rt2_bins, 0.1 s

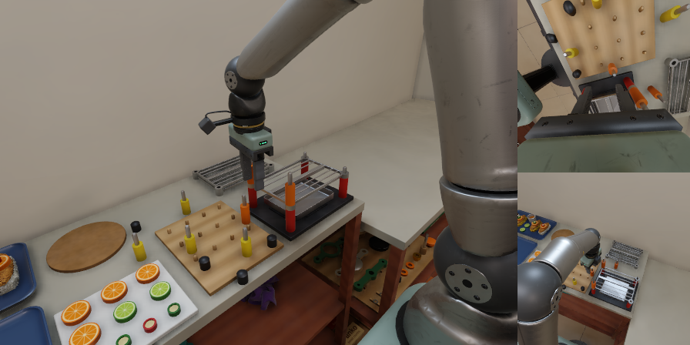R 470 30 137, 0 0 -100, 98 -19 0, 44. Base. Camera 0 391 471, 69 -55 -47, -65 -76 -5

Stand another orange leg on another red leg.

0 135 132 121 128 128 128 152 128 128 128
